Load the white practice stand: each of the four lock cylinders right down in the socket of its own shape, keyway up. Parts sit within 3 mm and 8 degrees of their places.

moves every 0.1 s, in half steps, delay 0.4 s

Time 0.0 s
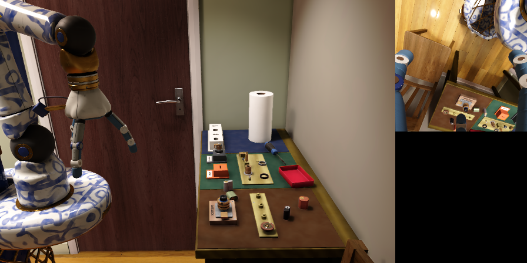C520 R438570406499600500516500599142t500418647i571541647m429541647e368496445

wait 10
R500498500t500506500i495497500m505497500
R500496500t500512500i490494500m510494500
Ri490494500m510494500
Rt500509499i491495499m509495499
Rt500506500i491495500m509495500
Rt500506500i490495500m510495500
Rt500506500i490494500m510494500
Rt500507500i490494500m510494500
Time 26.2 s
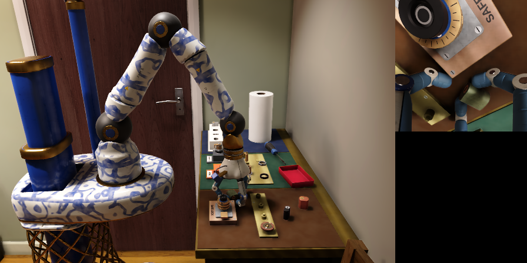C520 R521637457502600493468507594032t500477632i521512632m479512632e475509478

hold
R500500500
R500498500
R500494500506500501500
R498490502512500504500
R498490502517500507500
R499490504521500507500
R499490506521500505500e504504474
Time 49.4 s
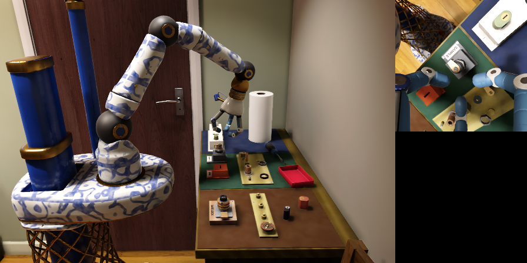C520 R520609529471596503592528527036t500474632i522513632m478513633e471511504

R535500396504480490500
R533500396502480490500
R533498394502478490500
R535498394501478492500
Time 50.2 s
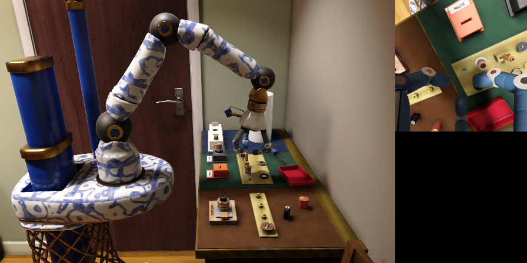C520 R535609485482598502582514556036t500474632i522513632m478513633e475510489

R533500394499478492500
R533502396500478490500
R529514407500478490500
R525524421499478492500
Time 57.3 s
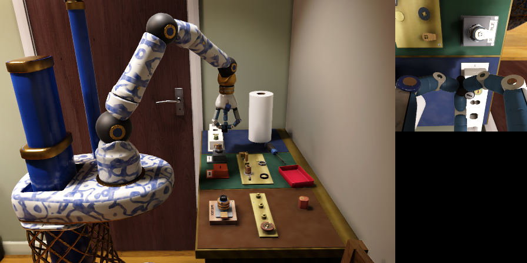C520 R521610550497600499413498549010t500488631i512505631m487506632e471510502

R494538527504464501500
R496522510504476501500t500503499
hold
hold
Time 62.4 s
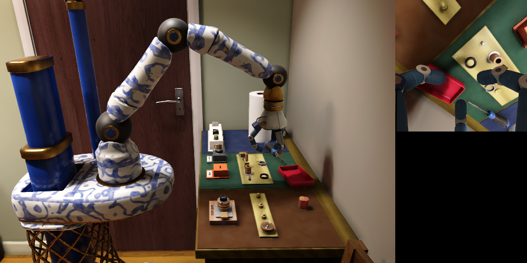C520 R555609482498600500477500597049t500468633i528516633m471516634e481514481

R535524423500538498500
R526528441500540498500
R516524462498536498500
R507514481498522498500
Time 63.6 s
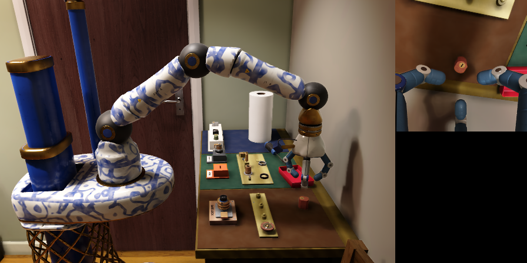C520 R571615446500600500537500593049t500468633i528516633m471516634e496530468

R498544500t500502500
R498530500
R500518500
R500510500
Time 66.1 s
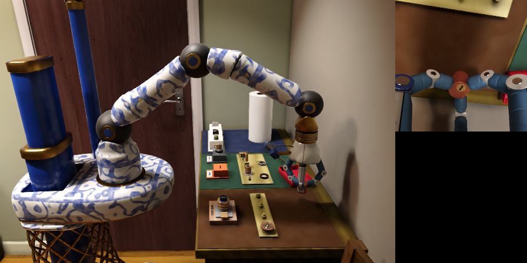C520 R569619450500600500543500590021t500480632i516509632m484508632e495528470

R459498603500522500500
R457498603500522502500
R459498601502522502500
R459498601502522500500
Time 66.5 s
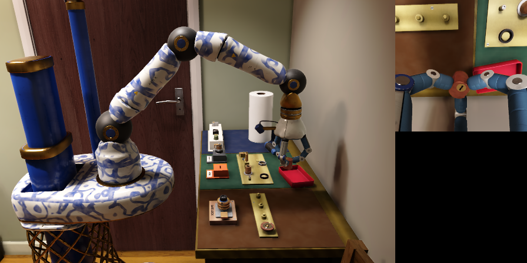C520 R562609468500600500557500582021t500480632i516509632m484508632e487518481

R459500601502522500500
R459498603502522500500
R459498603502522502500
R459498603502522500500
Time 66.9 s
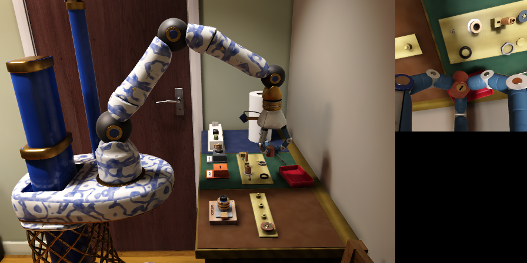C520 R553609490500600500570500572021t500480632i516509632m484508632e479513490

R459500603502522500500
R459500603500522500500
R459498603500522502500
R459498603502522502500e481506545
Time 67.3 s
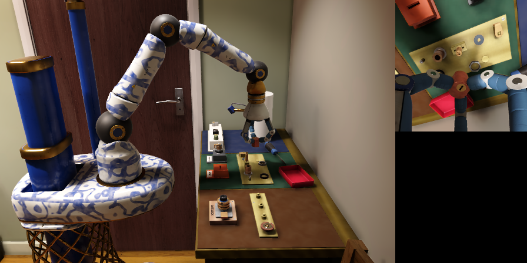C520 R544609511500600500580500560021t500480632i516509632m484508632e473510498

R459500603502522500500
R459500601502522500500
R459498601502522500500i494496496m507495495
R459498603502522500500
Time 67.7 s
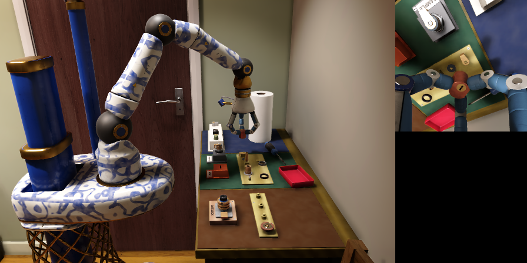C520 R536609533500600499589500546021t500480632i516509632m484508632e468510506

R459500603502522500500
R457502603502522500500
R460504599500522500500
R464518587500522500500
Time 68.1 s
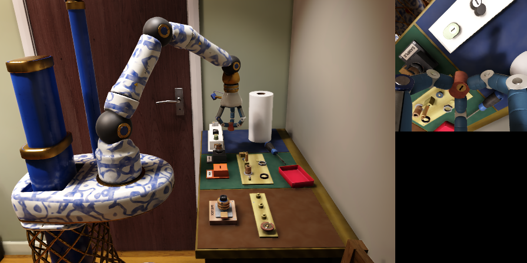C520 R527609555500600500595500530021t500480632i516509632m484508632e465513516

R472534571502522500500
R483540546502522500500
R490534525502520500500
R496520510502512498500
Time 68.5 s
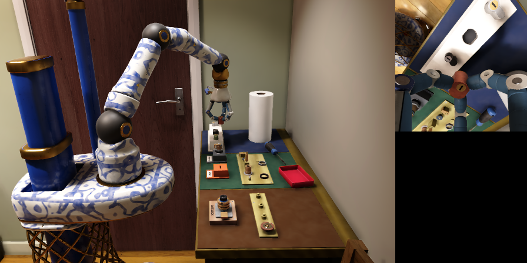C520 R518610576500600500599500514021t500480632i516508632m484508632e462518526

hold
hold
R500498500
R500500500
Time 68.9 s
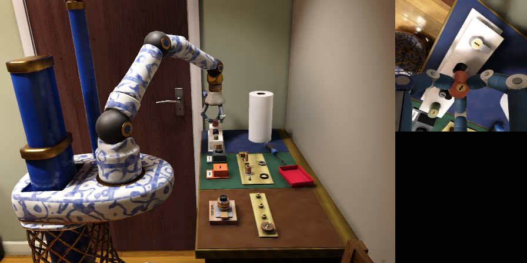C520 R514618588500600500600500498021t500480632i516508632m484508632e462524534

R500504500500500502500
R500508498
R502510498501500504500
R500510498m506495496
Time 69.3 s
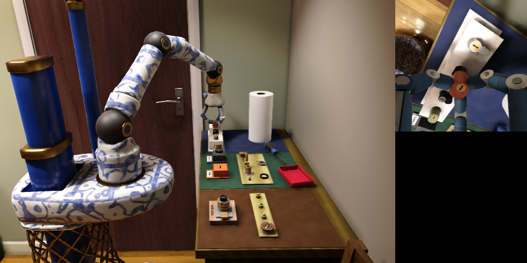C520 R514619588500600501600500497021t500480632i516508632m484508632e461524534

R500508500
R500508500
R500508500
R500508498
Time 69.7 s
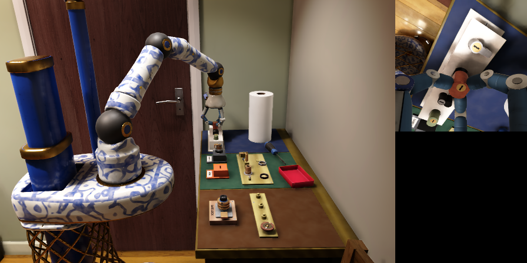C520 R514620588498600501600502496021t500480632i516508632m484508632e462525534

R500508500
R500508500
R500508500
R500508500
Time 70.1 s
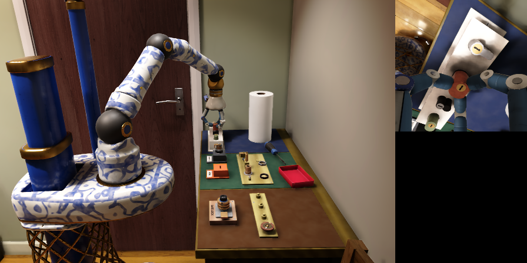C520 R514623588498600501600502497021t500480632i516508632m484508632e463526535

R500508500
R500508498
hold
hold
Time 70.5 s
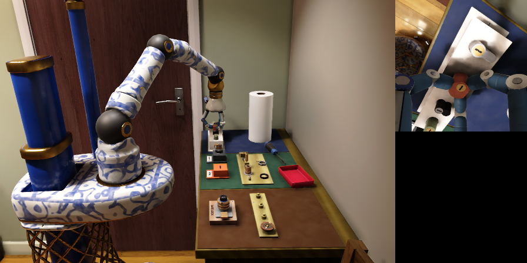C520 R514625588498600501600502497021t500480632i516508631m484508632e464527535

Rt500504498i495497498m505496497
R500498500t500501499i498499499m502499499
Rt500499500i501500500m499500500
R500494498t500499500i501501500m499501500
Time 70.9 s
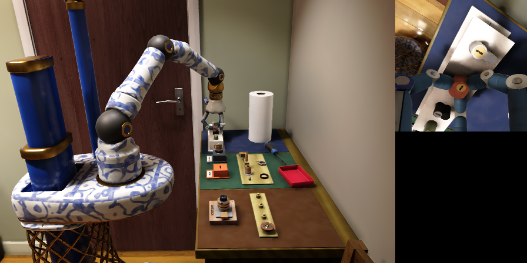C520 R514626588498600501600502497021t500480631i516508631m484508632e464527536

R500476498t500498500i502501500m498501500
R500454498t500498500m498501500
R500430488t500494500i505503500m494503500
R500414472t500490502i510506501m490506501
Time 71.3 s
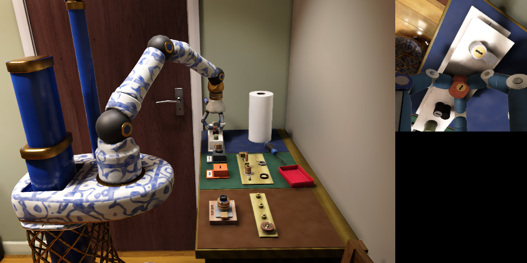C520 R514626588498600501600502497023t500478632i517509632m483508632e464527536

R501416456498500500500t500490503i511507503m490507503
R502430450
R501450456498500498500t500497502e478470472
R501466468498500498500e481480481
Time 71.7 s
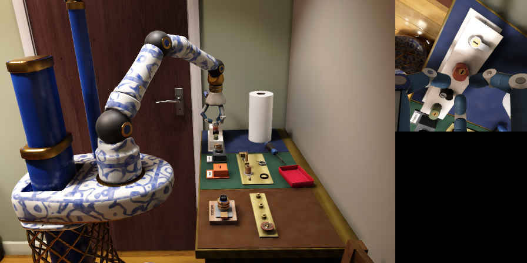C520 R514615586498600501600502497031t500474632i520510632m480510632e462523533

R501482484m499501500
R501494494
hold
hold
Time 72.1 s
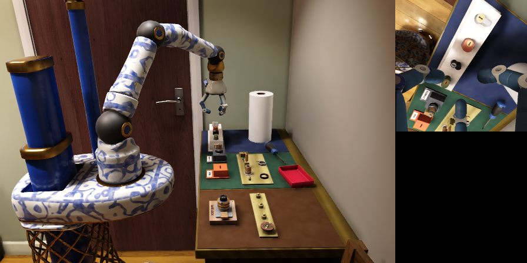C520 R515601576500600501600500497051t500466635i529516635m471516635e458515525

hold
hold
hold
hold
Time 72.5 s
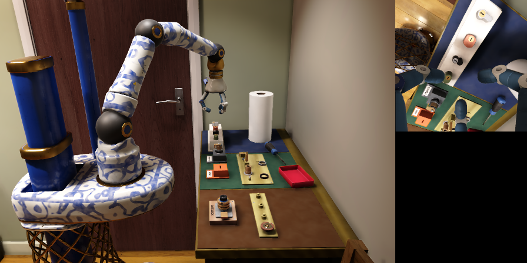C520 R515600575500600500600500497052t500466635i530517635m471517635e457514523

hold
hold
hold
hold
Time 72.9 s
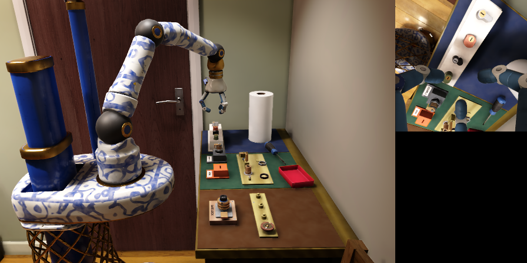C520 R515600575500600500600500497052t500466635i530517635m470517635e457514523

hold
hold
hold
hold
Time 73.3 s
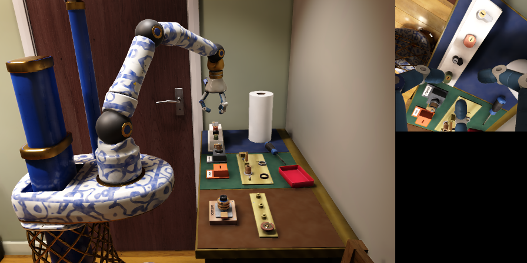C520 R515600575500600500600500497052t500466635i530517635m470517635e457514523

done
